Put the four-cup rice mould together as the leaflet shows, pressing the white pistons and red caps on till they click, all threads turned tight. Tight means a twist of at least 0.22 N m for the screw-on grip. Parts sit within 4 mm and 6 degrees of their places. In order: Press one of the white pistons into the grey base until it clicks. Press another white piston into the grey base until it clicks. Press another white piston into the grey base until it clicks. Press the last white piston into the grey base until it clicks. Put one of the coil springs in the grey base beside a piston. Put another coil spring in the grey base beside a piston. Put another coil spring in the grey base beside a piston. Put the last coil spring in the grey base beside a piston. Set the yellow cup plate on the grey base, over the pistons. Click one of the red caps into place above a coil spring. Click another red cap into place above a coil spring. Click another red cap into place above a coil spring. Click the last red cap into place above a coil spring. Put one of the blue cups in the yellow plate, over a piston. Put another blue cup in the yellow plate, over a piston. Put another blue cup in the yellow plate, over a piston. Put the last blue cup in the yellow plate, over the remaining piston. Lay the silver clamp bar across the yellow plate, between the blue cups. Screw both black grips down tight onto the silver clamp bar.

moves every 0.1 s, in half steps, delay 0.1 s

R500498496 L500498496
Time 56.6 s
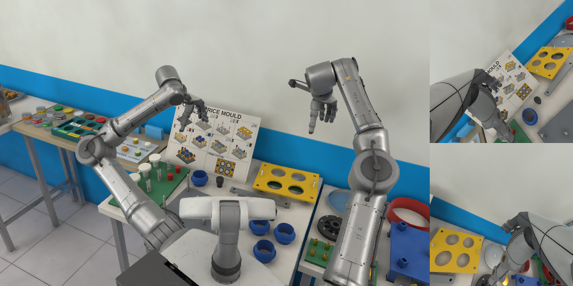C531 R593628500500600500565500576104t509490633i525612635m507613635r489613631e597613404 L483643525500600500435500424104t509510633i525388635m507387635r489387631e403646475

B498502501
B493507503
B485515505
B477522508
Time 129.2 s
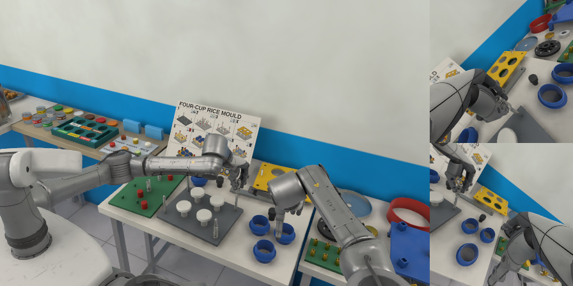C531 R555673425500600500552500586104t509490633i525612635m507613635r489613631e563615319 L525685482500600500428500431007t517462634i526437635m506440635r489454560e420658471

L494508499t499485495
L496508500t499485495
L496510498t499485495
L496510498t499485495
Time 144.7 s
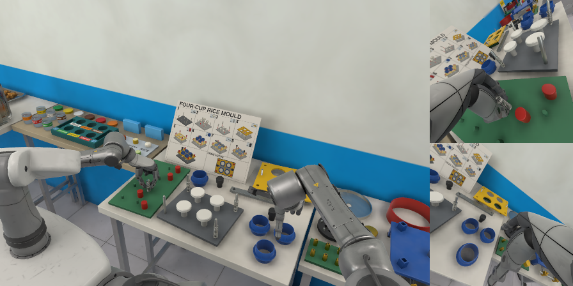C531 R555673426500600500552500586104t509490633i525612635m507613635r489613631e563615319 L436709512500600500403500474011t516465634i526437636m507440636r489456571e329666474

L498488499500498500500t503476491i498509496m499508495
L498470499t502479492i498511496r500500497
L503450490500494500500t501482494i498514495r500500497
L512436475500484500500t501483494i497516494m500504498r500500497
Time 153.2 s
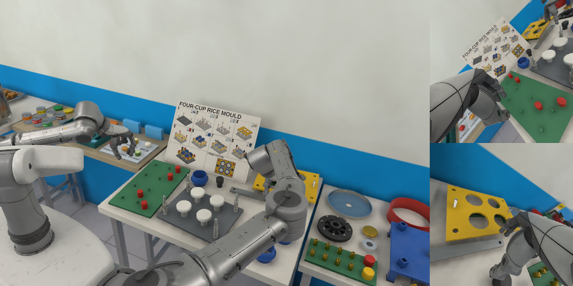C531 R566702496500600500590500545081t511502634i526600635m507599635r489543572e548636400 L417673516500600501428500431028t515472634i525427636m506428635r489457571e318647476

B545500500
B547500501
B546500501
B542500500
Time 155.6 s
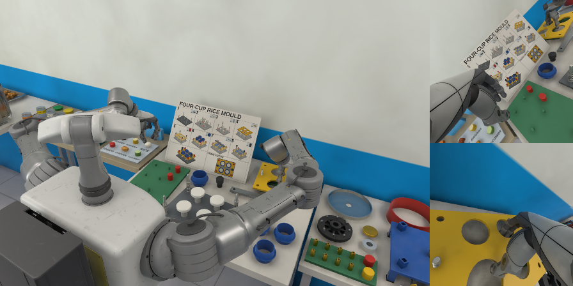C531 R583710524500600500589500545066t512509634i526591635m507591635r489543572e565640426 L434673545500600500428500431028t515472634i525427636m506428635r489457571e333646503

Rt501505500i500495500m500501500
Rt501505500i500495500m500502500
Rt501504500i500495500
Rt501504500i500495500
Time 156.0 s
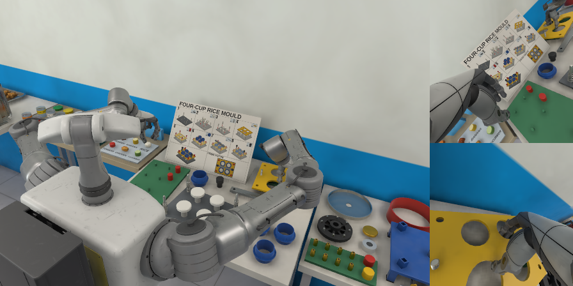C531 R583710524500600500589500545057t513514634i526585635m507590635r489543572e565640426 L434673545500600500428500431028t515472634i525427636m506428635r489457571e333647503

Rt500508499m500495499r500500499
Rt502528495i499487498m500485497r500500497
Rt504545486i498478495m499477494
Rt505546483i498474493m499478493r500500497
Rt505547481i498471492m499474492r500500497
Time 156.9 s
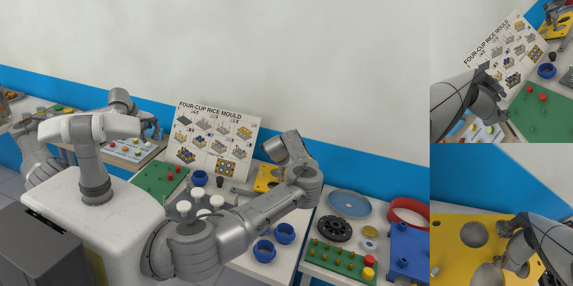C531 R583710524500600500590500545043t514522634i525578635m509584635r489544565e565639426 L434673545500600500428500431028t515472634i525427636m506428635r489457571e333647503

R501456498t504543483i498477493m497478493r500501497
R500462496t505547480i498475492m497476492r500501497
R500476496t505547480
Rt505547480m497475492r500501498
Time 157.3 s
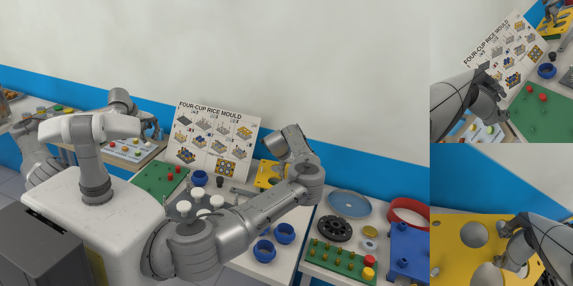C531 R583703524500600500590500545042t514523634i524578635m509584635r489545561e566636426 L434673545500600500428500431028t515472634i525427636m506428635r489457571e333646503

Rt505547480r500501499
Rt504547480
Rt504547480r500501500 B499500500
Rt504547480 B491500500
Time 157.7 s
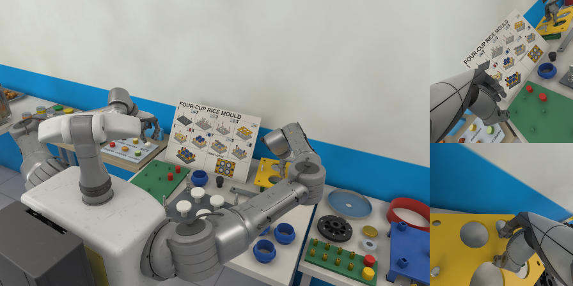C531 R583702524500600500589500545042t514523634i524578635m509584635r489546560e566636426 L434673545500600500428500431028t515472634i525427636m506428635r489457571e333646503

Rt504547480 B476500500
R497490492t504547480 B460500500
Rt504547480 B450500500
Rt504547480m496475491 B448500500
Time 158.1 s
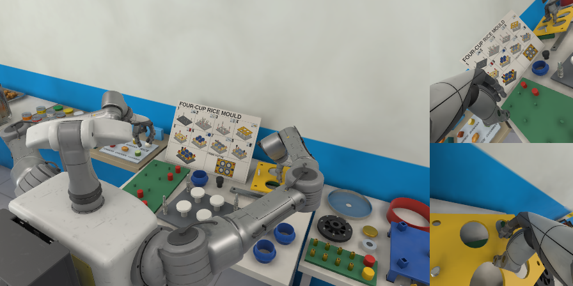C531 R576702512500600500589500545042t514523634i524578635m509584635r489547560e558635412 L426673532500600500428500431028t515472634i525427636m506428635r489457571e325646490

Rt504547480 B453500500
Rt504547480 B465500500
Rt504547480 B482500500
Rt504547480
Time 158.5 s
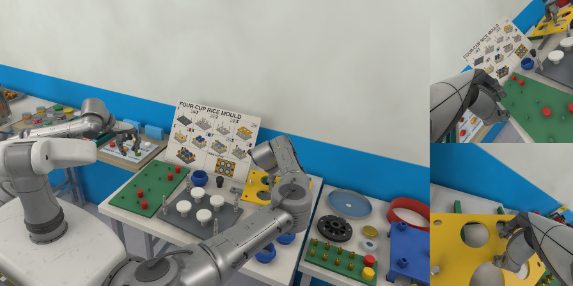C531 R567702498500600500589500545043t514522634i524578635m508584635r489547560e550636400 L418673519500600501428500431028t515472634i525427636m506428635r489457571e318647477

Rt504547480
R501498498500502500500t503547480
Rt503547480
Rt503547480
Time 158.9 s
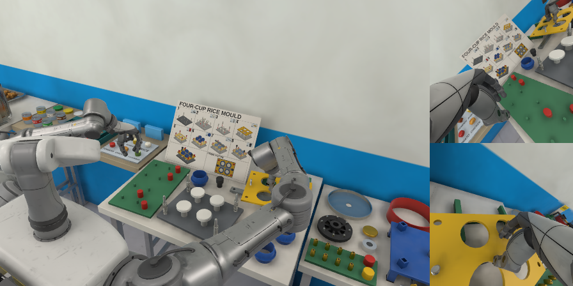C531 R568703500500600500590500544043t514522634i524578635m508584635r489547560e550636401 L419674521499600500428500431028t515472634i525427636m506428635r489457571e318647477

Rt503547480i500475493
Rt503547480
Rt503547480
Rt503547480
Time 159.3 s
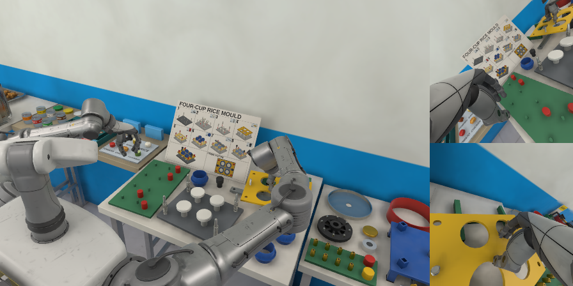C531 R568703499500600500590500544043t514522634i524579635m508584635r489547560e550636400 L419673520500600500428500431028t515472634i525427636m506428635r489457571e318647477

Rt502547480
R498484495t502547480
R499472497t502547480
R496450496500502500500t502547480
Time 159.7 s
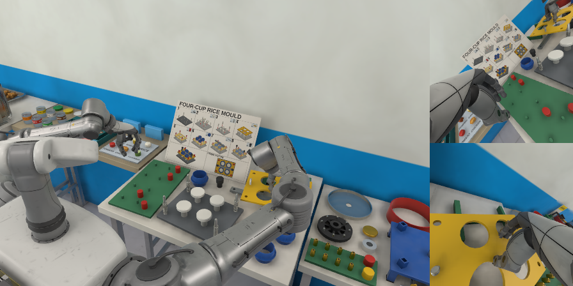C531 R568701499500600500590500544043t514522634i524579635m508584635r489547560e550635400 L419673520500600500428500431028t515472634i525427636m506428635r489457571e318646477

R492430494500504500500t502547480
R479412492500506500500t502547480
R468406489500506500500t502547480
R449410486500506500500t502547480
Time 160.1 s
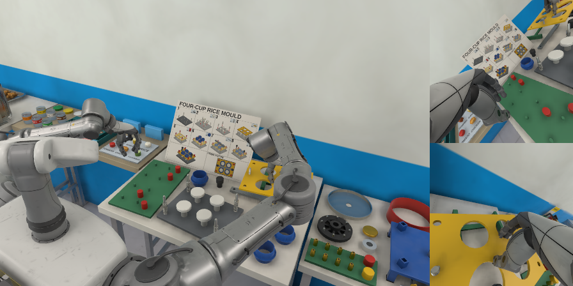C531 R565686498500600500591500541043t514522634i524579635m508584635r489547560e550628400 L419673520500600500428500431028t515472634i525427636m506428635r489457571e318646477

R433420483t502547480
R419440478499504502500t501547480
R410458475499506502500t501547480
R403476475499506502500t501547480i500476493
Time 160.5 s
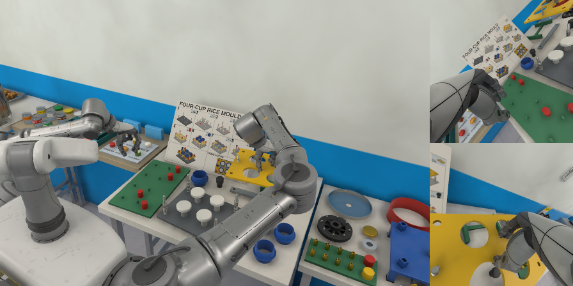C531 R548671494500600501593500537043t514522634i524579635m508584635r489547560e549617399 L418673520500600500428500431028t515472634i525427636m506428635r489457571e318647477

R400488473498506499500t501547480
R400504473497506501500t501547480
R399512475499506502500t501547480
R401520474t501547480
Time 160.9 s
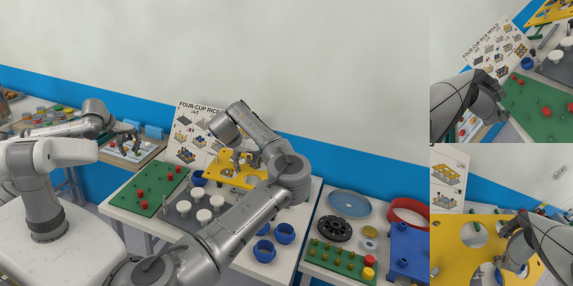C531 R529671489500600501594499533043t514522634i525579635m508584635r489547560e546615402 L418673520500600500428500431028t515472634i525427636m506428635r489457571e318647477

R404526473499504502500t501547480
R406534474497506501500t501547480
R405538476497506501500t501547480e456508543
R410544475500506500500t501547480e453500541
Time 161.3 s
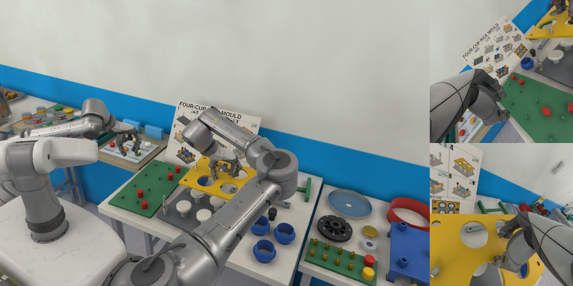C531 R506679484500600500596500529043t514522634i525578635m508584635r489547560e538616411 L419673520500600500428500431028t515472634i525427636m506428635r489457571e318647477

R416546476500504500500t501547480e448496541
R434544481499504502500t501547480e459508533
R458540486t501547480e472520526
R480528490t500547480
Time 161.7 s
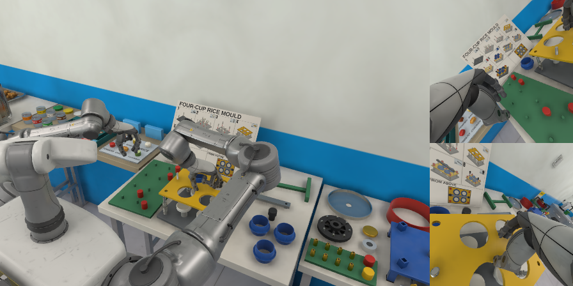C531 R493687481500600500596499526043t514522634i525578635m508584635r489547560e531616416 L418673520500600500428500431028t515472634i525427636m506428635r489457571e318647477

R494512495t500547480
Rt500547480
Rt500547480
Rt500547480
Rt500547480
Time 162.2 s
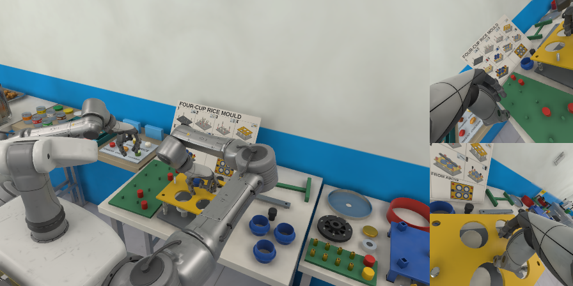C531 R491691480500600500596500526043t514522634i525578635m508584635r489547560e529619418 L418673520500600500428500431028t515472634i525427636m506428635r489457571e318646477

Rt500547480
R502498496500504500500t500547480
R502498496500506500500t500547480
R502498496500508500500t500547480
R503498495500508500500t500547480e491494505
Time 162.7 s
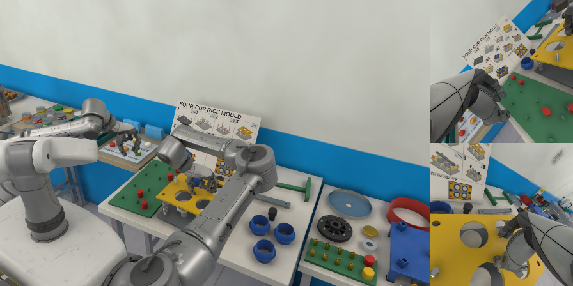C531 R491691480500600500597500523043t514522634i525578635m508584635r489547560e529619418 L418673520500600500428500431028t515472634i525427636m506428635r489457571e318647477

R503500495t500547480e488488505
R502502496500502500500t500547480e488488505
R501504498t500547480e490496506
R501508498t500547480
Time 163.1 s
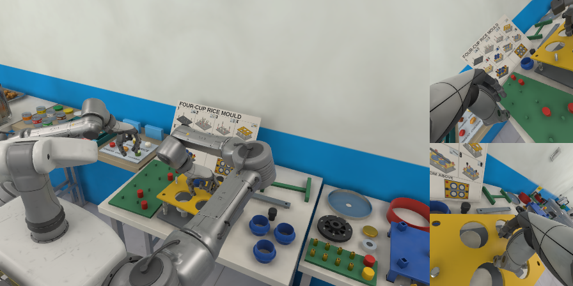C531 R492692480500600500598500520043t514522634i525578635m508584635r489547560e527617419 L418673520500600500428500431028t515472634i525427636m506428635r489457571e318647477

R500506496t500547480
Rt500547480
Rt500547480
Rt500547480
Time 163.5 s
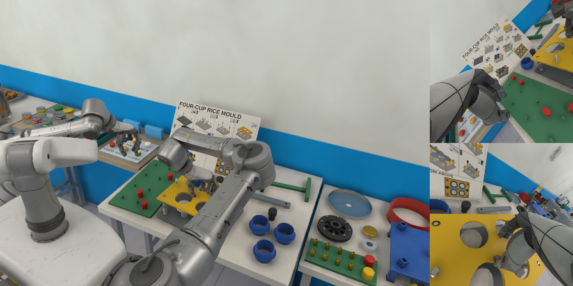C531 R492694480500600500598500520043t514522634i525578635m508584635r489547560e527617419 L418673520500600500428500431028t515472634i525427636m506428635r489457571e318647477

Rt499547480
R501506498t499547480 L513504504t499504500i500497500m501496500
R501520498t500543484i499479494m498477493 L531514515500502500500i500496500m501495500
R501528498t498521495i500490498m498489498 L551526527
R501526498t500499500i500501500m499500500 L567534535500504500500
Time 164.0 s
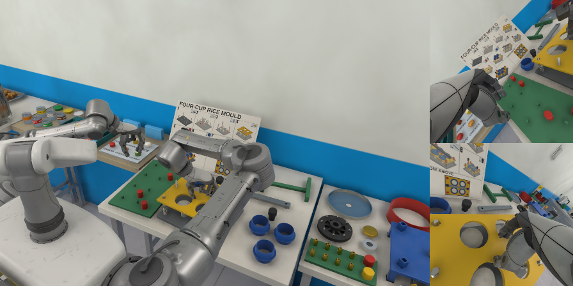C531 R492697480500600500598500520044t514522634i525579635m509584635r489547560e527620420 L424676523500600500427499431036t514475634i526423636m507423635r489457571e324651481

R502516496m499500500 L576538540
R500504496i500501500m500501500 L575538542503504499500
R500500496t500501500i500501500 L575540542503504499500
Rt500499500i500502500m500502500 L575542542503504499500
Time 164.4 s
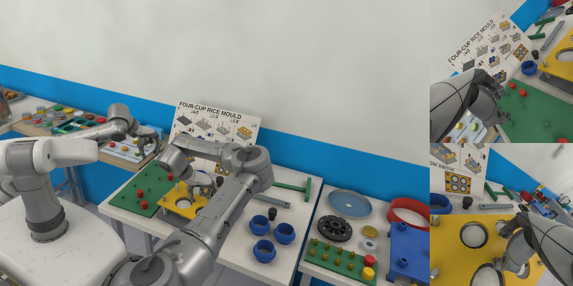C531 R492700480500600500598500520048t513519634i525581635m509586635r489547560e527621420 L440685533499600499425499434037t514476634i526423636m507423635r489457571e341659487

Rt499495500i501506500m499506500r500499502 L574544541501504498500
Rt499491500i501510500m498510500r500498505 L574546541501504498500
Rt498488500i501511500m498512500r500497507 L571548537503504499500
Ri500514500m498517500r500498507 L564550534
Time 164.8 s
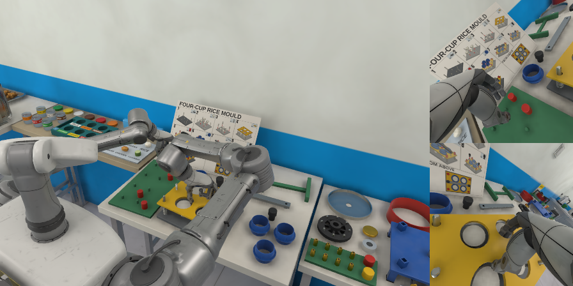C531 R491700480500600500598500520059t513514634i525586635m507592635r489545565e527621420 L456696542499600499423499436037t514476634i526423636m507423635r489457571e358665491

R502488496t498487499i500517499m499519499r500499506 L548542526503502499500
R502472496t499495500i500512499m499514499 L529534514
R512456488500494500500t500499500i500502500m500502500 L511518505
R529448477500486500500i500496501m501494501r500500501
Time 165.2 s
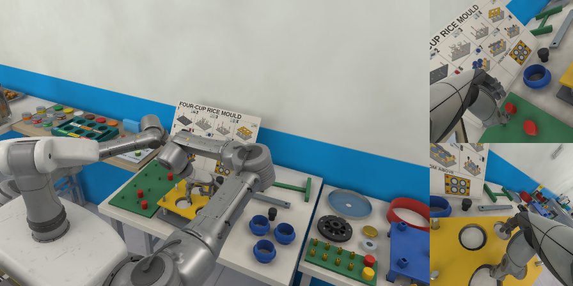C531 R493695479500600500598500522088t511503634i526603635m506610634r489543571e528618418 L463703546499600499422499437037t514476634i526423636m507423635r489457571e365668491

R551446465500478500500m501491501 L500498496
R568450453500474500500i500497500m500493500
R577458447499474502500m500495500
R581462444499474502500i500499500m500497500 L501498498
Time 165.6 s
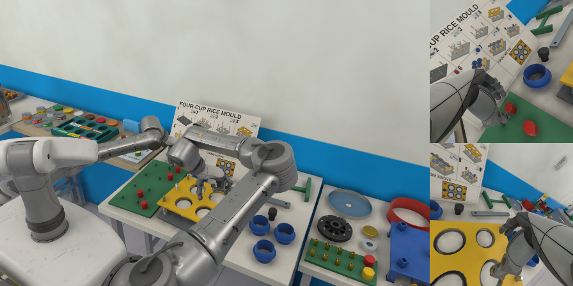C531 R506685471500600500592500539079t511504634i526598635m507600635r489543571e542609404 L463703546500600500422500437037t514476634i526423636m507423635r489457571e365668490

R581466444500472500500m500497500
R581468444500472500500
R584470443500474500500
R584474443500474500500
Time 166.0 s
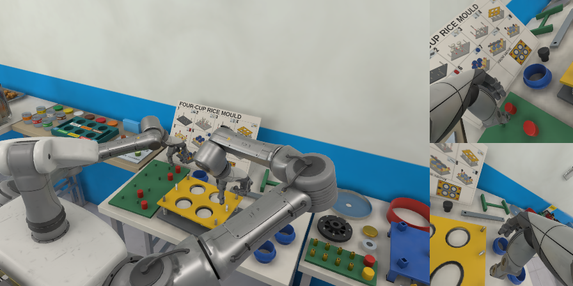C531 R523678459500600500582500557077t511505634i525597636m507598635r489543571e557604380 L463703546500600500422500437037t514476634i526423636m507423635r489457571e365668490

R584476443500474500500
R585478441500474500500
R585480441500474500500
R584484443500472500500
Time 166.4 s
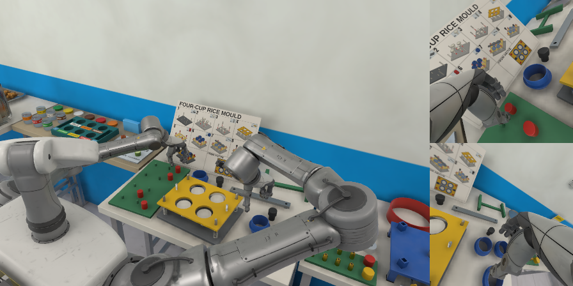C531 R541674447500600500569500572077t511505634i526597636m507598635r489543571e565605353 L463703546500600500422500437037t514476634i526423636m507423635r489457571e365668490

R581488444500472500500
R578492445500474500500
R563500458500480500500
R541508471500486500500
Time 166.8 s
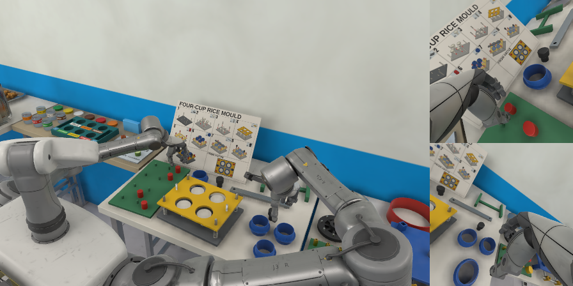C531 R558672436500600500555500584077t511505634i526597636m507598635r489543571e567607332 L463703546500600500422500437037t514476634i526423636m507423635r489457571e365668490

R520510486
R504504496500498500500
Re499494506
hold
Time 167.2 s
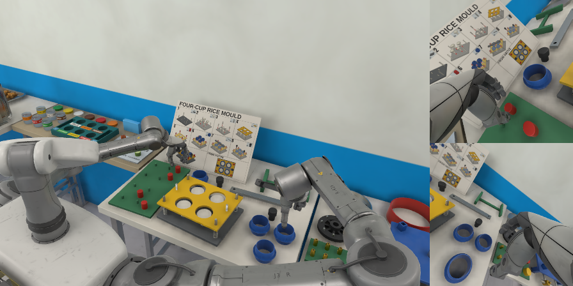C531 R561674435500600500552500586077t511505634i526597636m507598635r489543571e566607329 L463703546500600500422500437037t514476634i526423636m507423635r489457571e365668490

hold
hold
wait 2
R496498500 L496498500
hold
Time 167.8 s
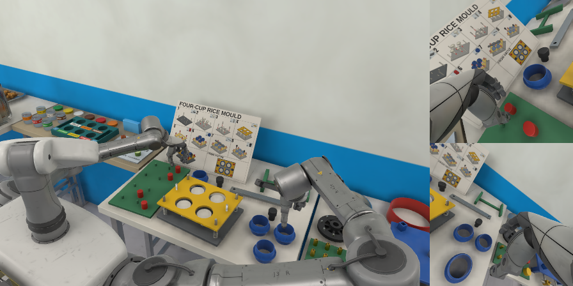C531 R560674435500600500552500585077t511505634i526597636m507598635r489543571e566607329 L463703546500600500422500437037t514476634i526423636m507423635r489457571e365668490

hold
hold
L498514499
L498528499t501496500i500503500m500501500
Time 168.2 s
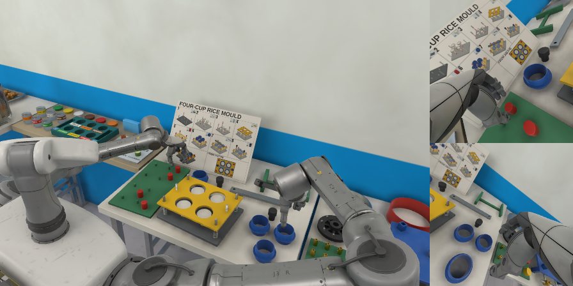C531 R560674435500600500552500585077t511505634i526597636m507598635r489543571e566607329 L463703546500600500422500437037t514476634i526423636m507423635r489457571e365668490

L498532499t501493500i500506500m500505500
L498524499i500506500
L496518498t501494500i500506500m500505500
L496512498t501496500i500506500m500505500
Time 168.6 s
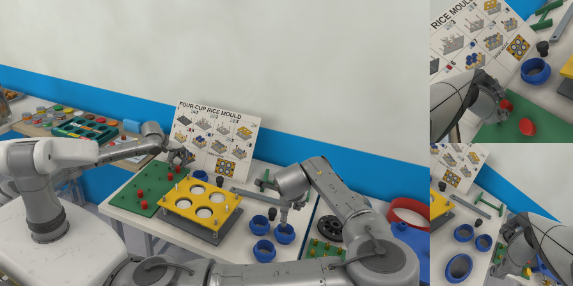C531 R560674435500600500552500585077t511505634i526597636m507598635r489543571e566607329 L463710546500600500422500437024t515469635i526429636m507428635r489457571e365672489

Lt501495500i500506500m500505500
L498500499t501495500i500507500m500505500
L498498499500498500500t500500499i500501499m500505500
Lm500505500
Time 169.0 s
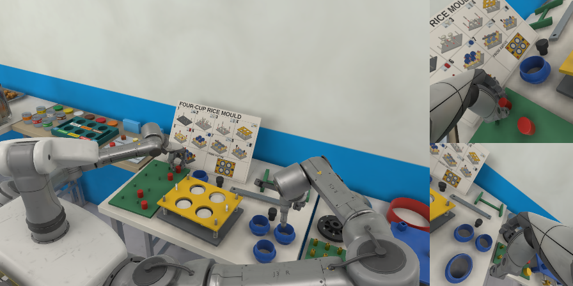C531 R560674435500600500552500585077t511505634i526597636m507598635r489543571e566607329 L463711546500600500422500437018t516467635i526433637m507433635r489457571e365672489

L498500499500498500500t501496499i499505499m499500500
L499496497501498498500t502483496i499511498m499504498r500500499
L500480496t503473492i498515496m499508496r500500497
L504462493t503474491i497515495m500510495
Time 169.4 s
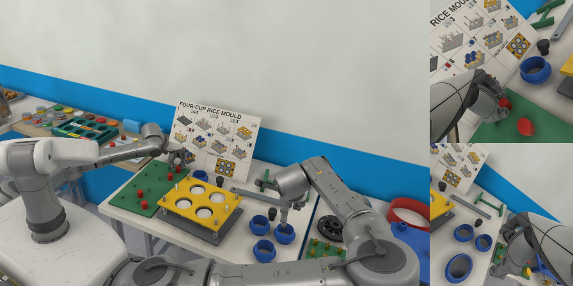C531 R560674435500600500552500585077t511505634i526597636m507598635r489543571e566607329 L463710546500600500423500436014t516465634i527434637m506435635r489457570e365672489

L521448475t502475491i496516494r500500497
L541446453t502475491i496517494r500500497
L560450438t502476491m499508496r500500497
L566458430t503473490i497518494m499509496r500500497e552486508
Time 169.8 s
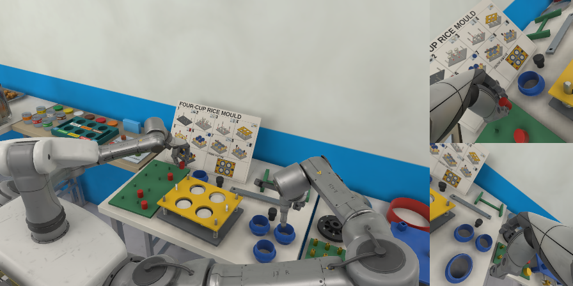C531 R560674435500600500552500585077t511505634i526597636m507598635r489543571e566607329 L471700538500600500424501436014t516465634i526434636m507436634r489456566e370669491

L569460427t503470488i497519493m499510496r500499497
L568464426t503467486i496521492m500512495r500499497
L568468424499502502500t503468486i495522491m500511495r500499497
L570470425t503469486m500509495r500499498
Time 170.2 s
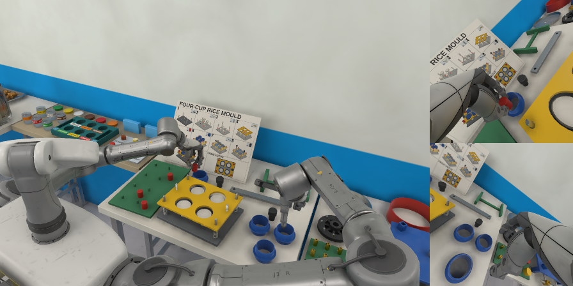C531 R560674435500600500552500585077t511505634i526597636m507598635r489543571e566607329 L484693524500600501423500436012t516463634i527433637m506438634r489456563e379667491

L571474424498502499500t503469486
L571476424t503469487i495523491r500498499
L568476424t502473489i495522491m500508496
L568478424500502500500t501476491i495521492m500507497
